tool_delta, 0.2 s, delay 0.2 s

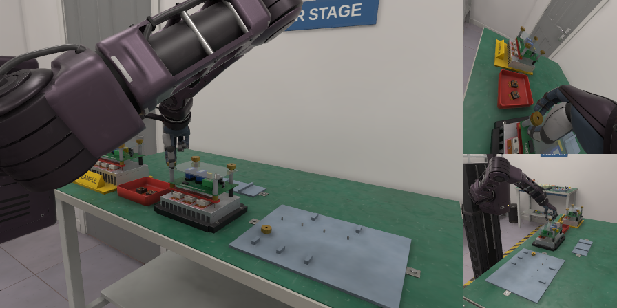R -143 199 708, 0 100 -1, -21 1 98, 25, tips 12 21 104, 20 58 105, 5 59 106, -8 34 53, -18 33 49. Base. Camera 324, 1 24 97, 100 -2 0

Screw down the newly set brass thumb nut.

R499502500500500433501t500500500i499500500m500499500r500500502l500500501 B500500500
